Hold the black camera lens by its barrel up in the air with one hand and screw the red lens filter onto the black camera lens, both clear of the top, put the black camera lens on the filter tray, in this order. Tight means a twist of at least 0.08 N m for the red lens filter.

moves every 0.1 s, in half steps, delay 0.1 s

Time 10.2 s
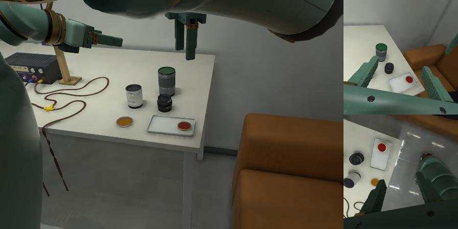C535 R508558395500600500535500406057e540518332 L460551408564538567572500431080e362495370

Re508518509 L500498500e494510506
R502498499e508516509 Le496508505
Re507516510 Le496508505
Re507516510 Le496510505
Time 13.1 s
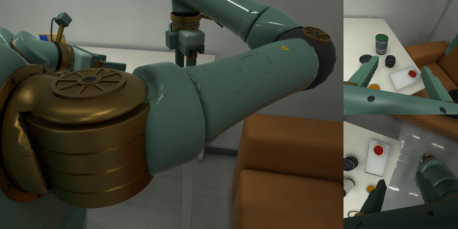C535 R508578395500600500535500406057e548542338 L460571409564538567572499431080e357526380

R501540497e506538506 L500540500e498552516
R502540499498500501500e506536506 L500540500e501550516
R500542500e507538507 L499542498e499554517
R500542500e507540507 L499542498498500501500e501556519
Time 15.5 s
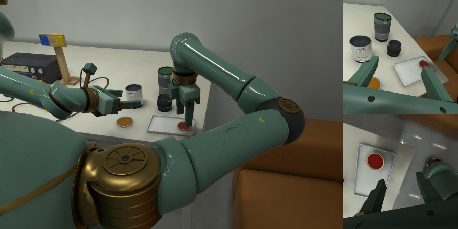C535 R509617407500600499535499406057e548577352 L469602421564538567573500431080e365568394

R503542563 L555532579
R500528540 L550552572
R500514522 L540564557
L527562537
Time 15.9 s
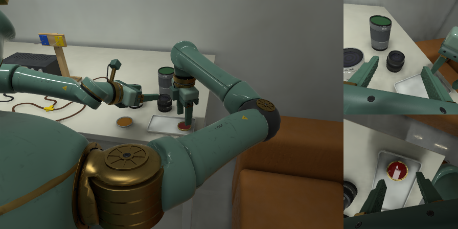C535 R509625418500600499535499406057e544581357 L480608436564538567572500431080e374573393

L514544517
L503522505
hold
L499502498
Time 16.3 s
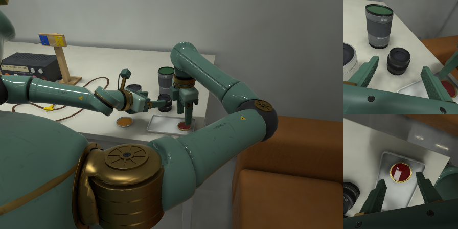C535 R509626420500600500535500406057e544582357 L484618442564538567572500431080e379580392

hold
hold
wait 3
L499498496
hold
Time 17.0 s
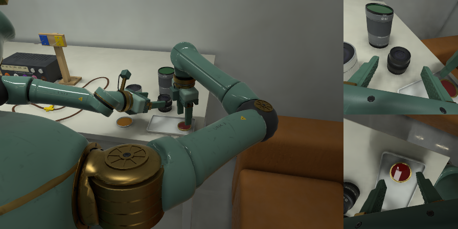C535 R510626419500600500535500406057e544582357 L484618442564538567572500431080e379580392

hold
hold
R502504499 L504504507
R502512499 L511510512
R502522499 L520520520
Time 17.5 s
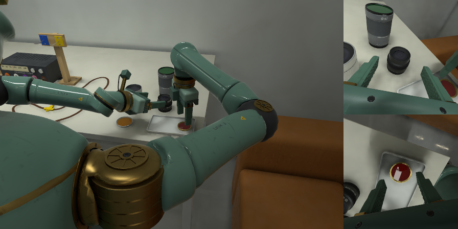C535 R510626419500600500535500406057e544583357 L485619442564537567572500431080e381581391

R500528500 L527528530
R499528498 L530532535
R499522498 L529532533
R499516498 L524524525
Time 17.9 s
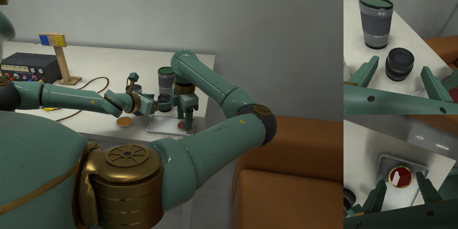C535 R510632419501600500535499406057e544586357 L491626449564538567572500431080e391585387

R500510500 L516514516
R499506498 L507506507
R499504498 L501500502
hold
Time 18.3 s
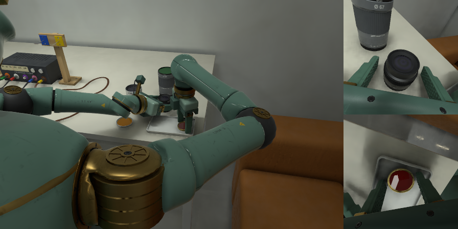C535 R510635420501600500535500406057e543587357 L493629452564538567572500431080e396587385

hold
L500500500500500500469
hold
hold
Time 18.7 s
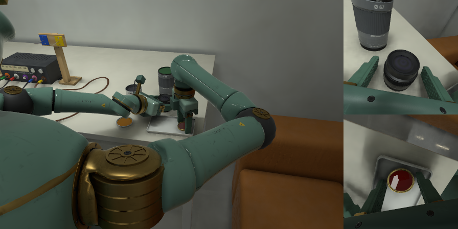C535 R510635420501600500535499406057e543587357 L493629453564538567572500431058e396587385

hold
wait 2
R502496499
R503492498
hold
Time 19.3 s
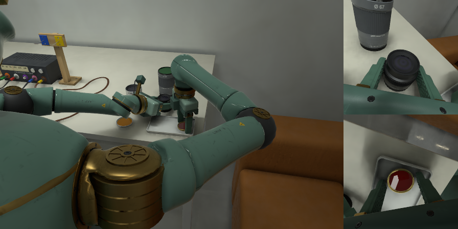C535 R510634419501600500535500406057e544586356 L493629453564538567572500431056e396587385

hold
hold
R499498498501500502487
hold
hold
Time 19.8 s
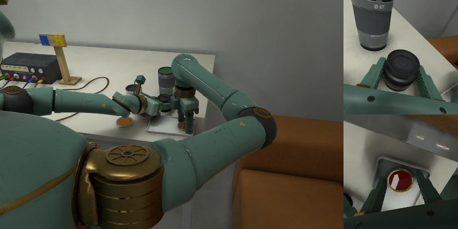C535 R510634419500600500535500406047e544586356 L493629453564538567572500431056e396587385

hold
R500492500 L499492498
R500480500 L499478498
R499458498 L501454494500502500500
R501432497 L503430483502508499500
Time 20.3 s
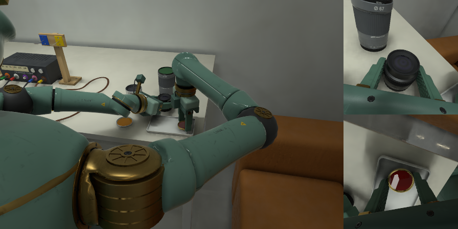C535 R510632420500600500535500406047e544585356 L493627453564538567572500431056e395586386

R501416497 L508420466502516499500
R499410498499500498500 L512424446500526500500
R500410500 L515446432500534500500
R499408498 L516470427500538500500
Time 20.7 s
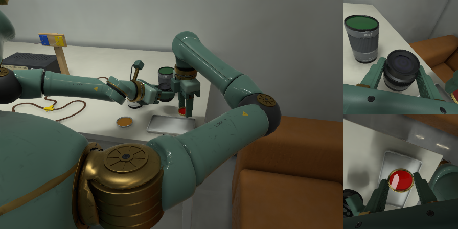C535 R510616419500600500535500406047e544576358 L495612445571537559564500423056e390573389

R494420499500496500500 L518488426499538498500
R487438502500492500500 L518494426499538498500
R474462505499484498500 L515498435500532500500
R457482507499474498500 L508498451500524500500
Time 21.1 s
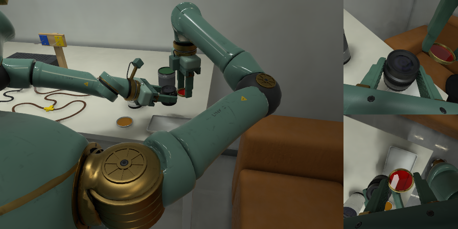C535 R508598420500600500539500408047e541565361 L500608428586537535538500407056e385566390

R451494509500470500500 L505500468500516500500
R457498507501474502500
R471498503501482502500 L501496494500502500500
R486498500500492500500
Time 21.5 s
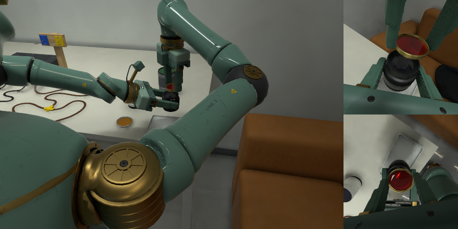C535 R500596422500600500555500416047e537565365 L501608423589537527529500404056e385565390

hold
hold
hold
R503502498
R506504498
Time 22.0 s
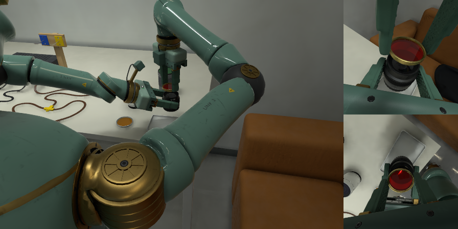C535 R498596422500600500558500419047e536565365 L501608422589537527529500404056e385565390

R503506498
R501508497
R499510498 L499498498
R500512500
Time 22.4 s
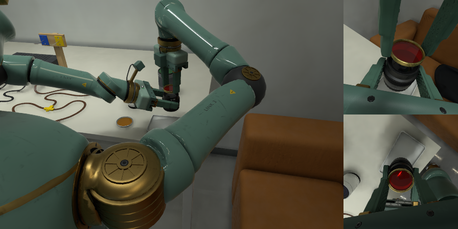C535 R499598422500600500558500419047e536566365 L501608422589537527529500404056e385565390

R499512498
R499510498
R499508498
R499506498
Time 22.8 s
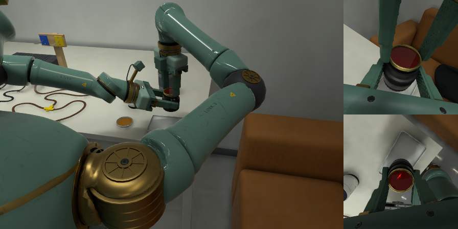C535 R499601422500600500558500418047e537568365 L501608422589537527529500404056e385565390

hold
hold
hold
R501498497500546500500
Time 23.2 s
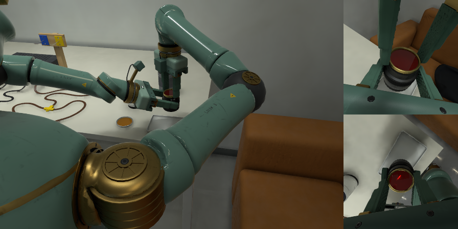C535 R499602422500600500558500418047e537569365 L501608422589537527529500404056e385565390

R501498497500592500500
R499498498500608500500
R499498498500608500500e503478493
R499498498500610500500
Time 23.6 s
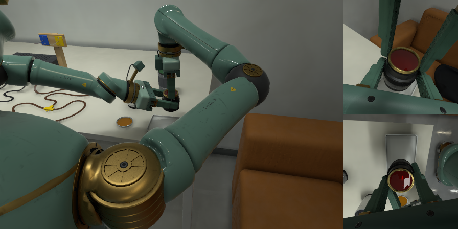C535 R499602422500600500497500400047e537564364 L501608422589537527529500404056e385565390

R499498498500610500500
R499498498500610500500
R501498497503610501500
R502500499503610501500
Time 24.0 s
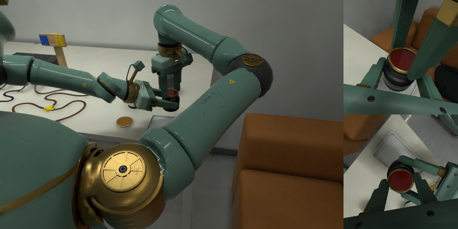C535 R499602422500600500424500435047e537558363 L501608422589537527529500404056e385565390

R500500500500608500500
R500498500500610500500
R499498498500610500500
R501498497500610500500
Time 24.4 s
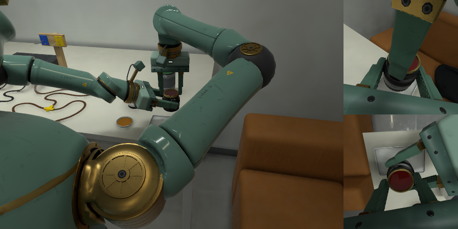C535 R499602422500600500401500513047e537552361 L501608423589538527529500404056e385565390

R500498500502608499500
R500500500502610499500
R500500500503610501500
R502498499503610501500
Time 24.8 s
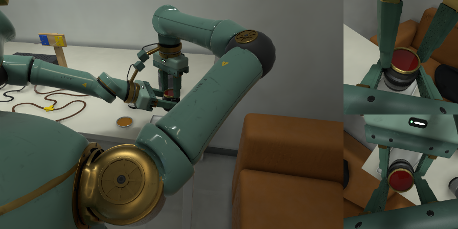C535 R498602422500600500452500588047e535544360 L501608422589538527529500404056e385565390

R502498499502604499500
R502498499502584499500
R500500500502556499510
R502500499502528499500
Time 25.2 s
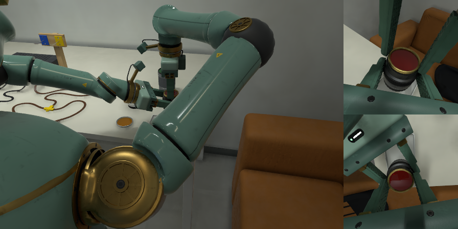C535 R498602422500600500509500600047e533540359 L501608422589537527528500404056e386565390

R499498498500508500500
hold
R499498498500492500500
R499498498500454500500
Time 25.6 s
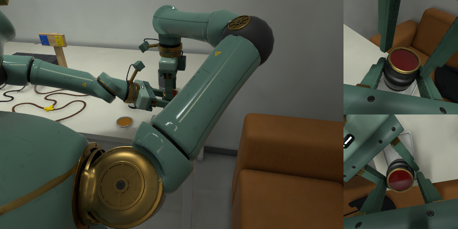C535 R499602422500600500515500599057e532540359 L501608422589537527529500404056e385565390

R499498498500416500500
R502500499500398500500
R499498498500394500500
R499498498500392500500
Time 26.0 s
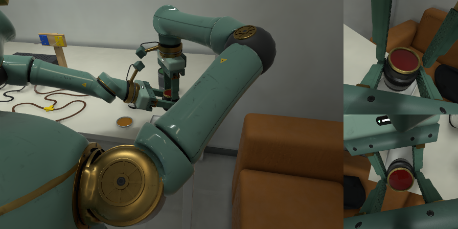C535 R499602422500600500456500590057e534544359 L501608422589537527529500404056e385565390

R499498498500394500500
R499500498500396500500
R499500498500396500500
R499498498499394498500
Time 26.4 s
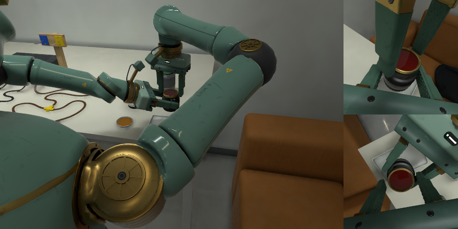C535 R499602422500600500402500520057e537552361 L501608422589537527529500404056e385565390

R499498498499394498500
R499498498500394500500
R499498498500394500500
R499498498500396500500
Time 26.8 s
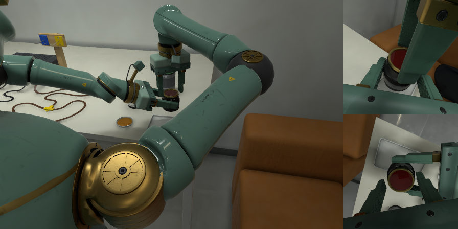C535 R499602422500600500413500452057e537556362 L501608422589537527529500404056e385565390

R499498498500394500500
R500500500500396500500
R499500498502394499500
R499498498502394499500
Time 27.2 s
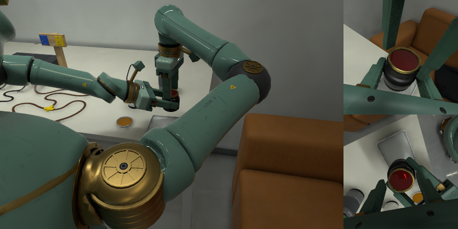C535 R499602422500600500484500401057e538564364 L501608422589537527529500404056e385565390

R501498497500394500500
R499498498499394498500
R499498498502396499500
R499498498500396500500e496516505
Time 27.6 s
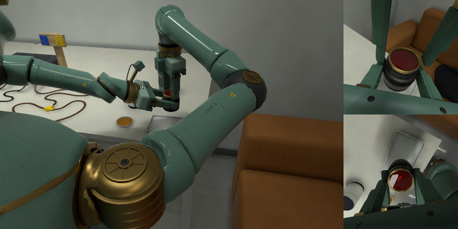C535 R499602422500600500560500420057e537569365 L501608422589537527529500404056e385565390

R499500498499398498500e498502501
R499500498502420499500
R499498498500444500500e500502500
R502498499500472500500
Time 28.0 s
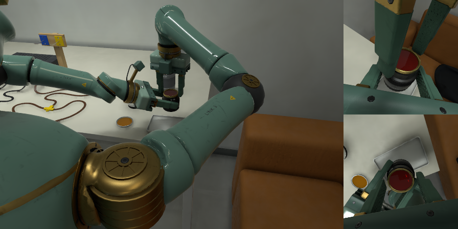C535 R499602422500600500594500465057e537570365 L501608422589537527529500404056e385565390

hold
hold
R499498498500502500486
hold
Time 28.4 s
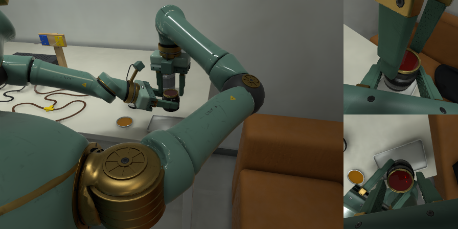C535 R499602422500600500596500473057e537570365 L501608422589537527529500404056e385565390

hold
hold
R499498498500508500500
R499498498500544500500
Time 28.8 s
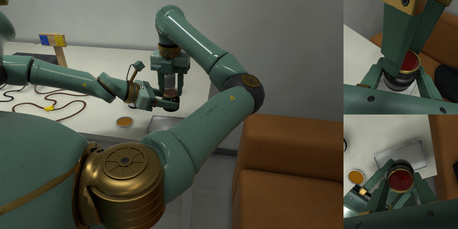C535 R499602422500600500596500472047e537570365 L501608422589537526529500404056e385565390

R499498498500584500500
R501498497500602500500
R499498498500606500500
R499498498500604500500
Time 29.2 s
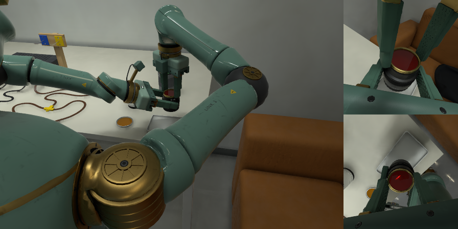C535 R499602422500600500553500415047e537564364 L501608422589537527529500404056e385565390

R499498498500606500500
R499498498503604501500
R499498498503606501500
R499498498500606500500
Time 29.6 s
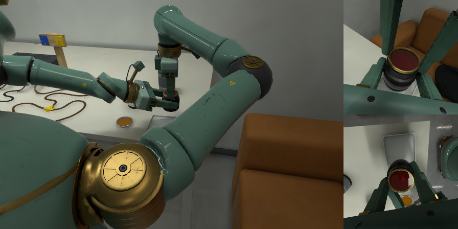C535 R499602422500600500475500403047e538558362 L501608422589537527529501404056e385565390

R499498498500604500500
R500498500502604499500
R500498500502606499500
R500498500503606501500
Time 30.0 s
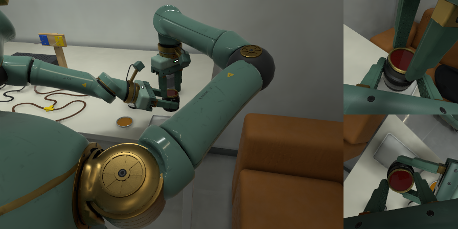C535 R499602422500600499419500442047e537554362 L501608423589537527529500404056e385565390

R501498497503606501500
R502498499502604499500
R500498500500606500500
R500498500500606500500
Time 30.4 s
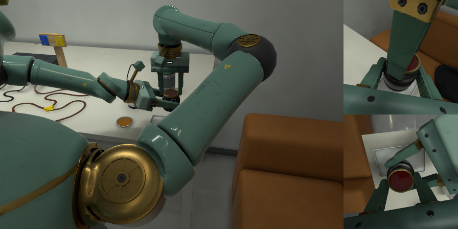C535 R499602422500600500402500518047e536548360 L501608422589537527529500404056e385565390

R502498499502606499500
R502498499502606499500e496482493
R502498499502606499500
R500500500503606501500e497494499
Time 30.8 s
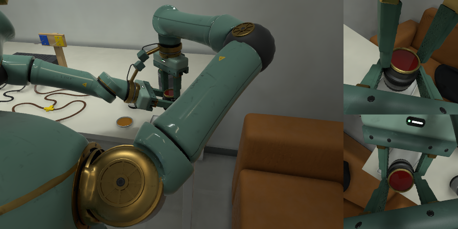C535 R499602422500600499453501588047e533541359 L501608422589538527529500404056e386565390

R500500500503602501500
R502500499502580499500
R502496499502554499500
R501498497502528499500
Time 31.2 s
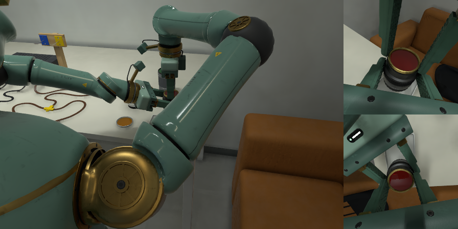C535 R498602422500600500512500599047e532539359 L501608422589537527528500404056e385565390

hold
hold
R500498500
R500498500500500500510
hold
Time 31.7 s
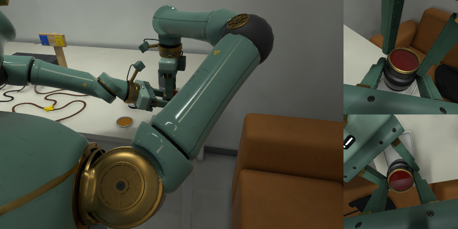C535 R498602422500600500517500599047e532539358 L501608422589537527528500404056e385565390

hold
R502498499502498499500
hold
hold
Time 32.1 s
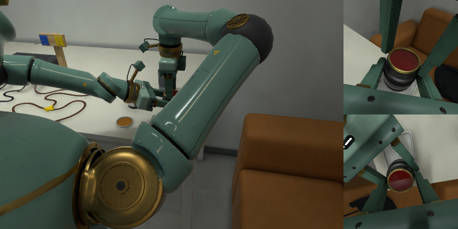C535 R499602422500600500517500599057e532539358 L501608422589537527529500404056e385565390

R499498498500492500500
R499498498500454500500
R499498498500416500500
R499500498500398500500
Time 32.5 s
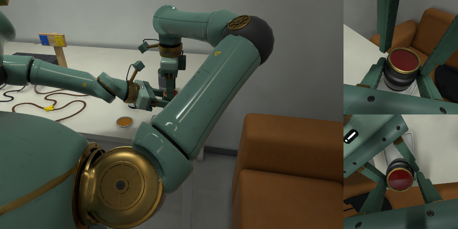C535 R499602422500600500493500600057e533542359 L501608422589537527529500404056e385565390

R499500498500394500500
R499498498500394500500
R499498498499396498500
R499498498499396498500
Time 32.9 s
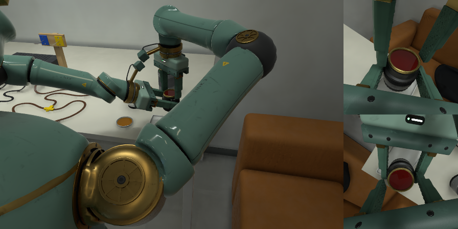C535 R499602422500600500423500564057e536548360 L501608422589537527529500404056e385565390

R499498498500396500500
R499498498500396500500
R499500498500394500500
R499500498500394500500
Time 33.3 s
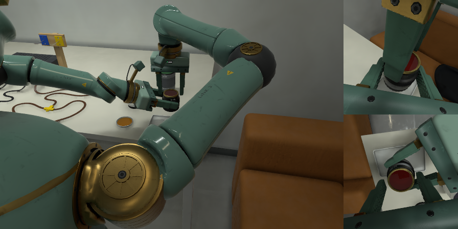C535 R499602422500600500400500490057e537554362 L501608422589537527529500404056e385565390

R499498498500394500500
R499498498500394500500
R499498498499394498500
R502498499501396497500
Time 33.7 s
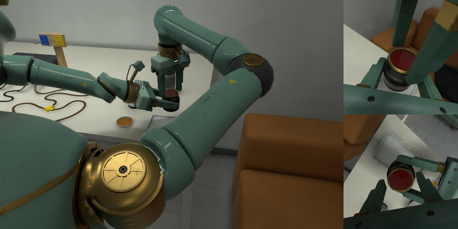C535 R498602422500600500431500427057e538559363 L501608422589537527529500404056e385565390

R499500498500394500500
R499500498500394500500
R499498498500396500500
R499498498500394500500
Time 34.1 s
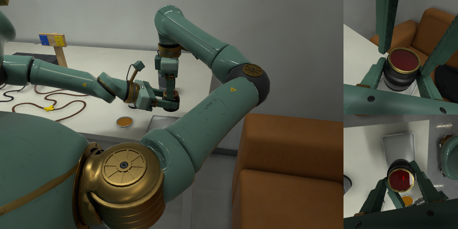C535 R499602422500600500504500400057e538565364 L501608422589537527529500404056e385565390

R499498498502394499500
R499500498502396499500
R499500498499400498500e497508502
R499498498499420498500
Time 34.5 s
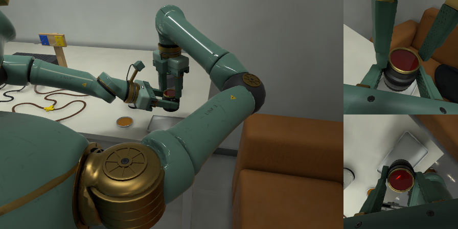C535 R499602422500600500575500434057e537571365 L501608422589537527529500404056e385565390

R499496498500446500500e500500500
R501500497500472500500
hold
hold
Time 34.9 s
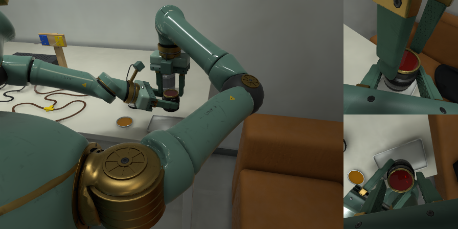C535 R499602422500600500596500473057e536571366 L501608422589537527529500404056e385565390

R499496498501502502486
hold
hold
hold
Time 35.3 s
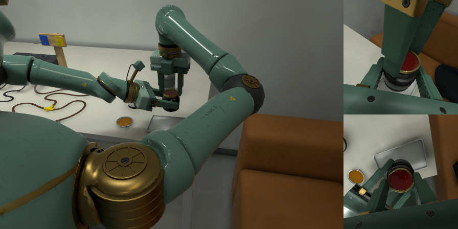C535 R499602422500600500596500472047e537571365 L501608422589537527529500404056e385565390

R499498498500508500500
R499498498500544500500
R499498498500584500500
R499498498500602500500
